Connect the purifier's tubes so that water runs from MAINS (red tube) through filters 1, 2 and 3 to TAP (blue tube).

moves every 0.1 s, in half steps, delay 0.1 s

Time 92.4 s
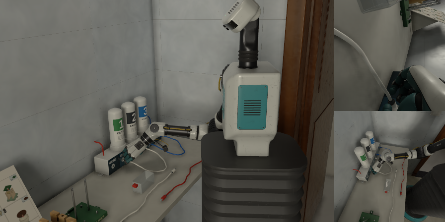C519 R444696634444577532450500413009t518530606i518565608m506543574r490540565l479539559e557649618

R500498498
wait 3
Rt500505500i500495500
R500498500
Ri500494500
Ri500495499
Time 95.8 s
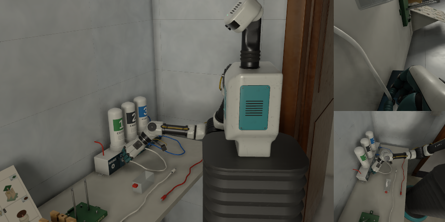C519 R443696634445578531451500413000t519536605i519555606m507544567r490541559l478540554e553648617

Rt499509497i501490497m500501498r500501498l500501498
Rm500501498
Rt500510497r500501498
Rm500501499
R473482518t500509497
R474482520
R472480523
R473482525
hold
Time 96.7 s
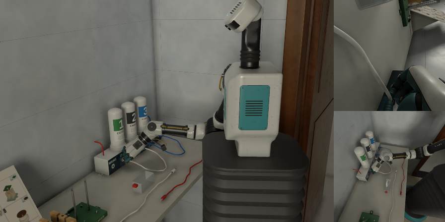C519 R443696634445578530451500413000t519536605i519555606m507545563r490543556l478542551e553648618

R472484523
hold
R472484521
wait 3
R472482521
hold
R473482525
R473482527
R471484527
R471486525
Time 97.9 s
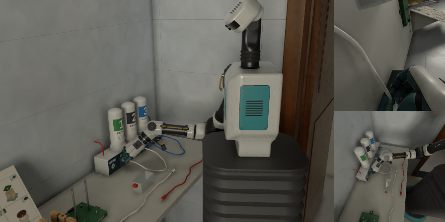C519 R443696635445578530451500413000t519537605i520555606m507545563r490543556l478542551e553648618

R471486523
R470486521t499510496i501489496
R470484521
R478482520
Rt498508497i499489496
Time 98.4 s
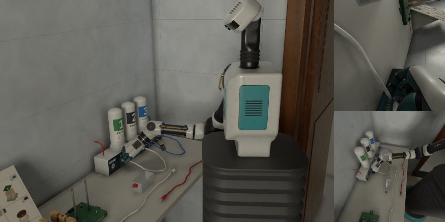C519 R442696635445578531451500413000t521538604i522556606m507545563r490543556l478542551e552648618

hold
Rt499506497i500489496
Ri501490497
Rt499505498
R480484513i499491497
